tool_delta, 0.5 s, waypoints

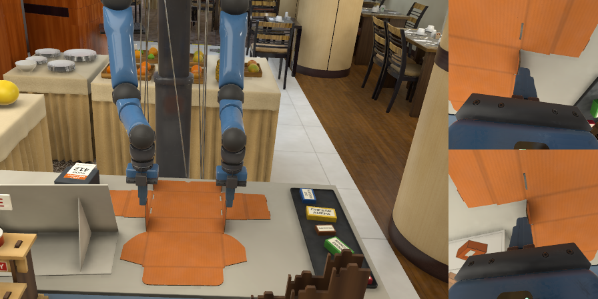R -212 775 1187, -1 100 0, 100 1 5, 0. L 66 773 1199, 1 100 0, 100 -1 5, 0. Base. Camera 1643, 3 44 90, 100 -6 0

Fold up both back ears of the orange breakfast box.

R500564549500500499501 L499436549501500500501 B500500500
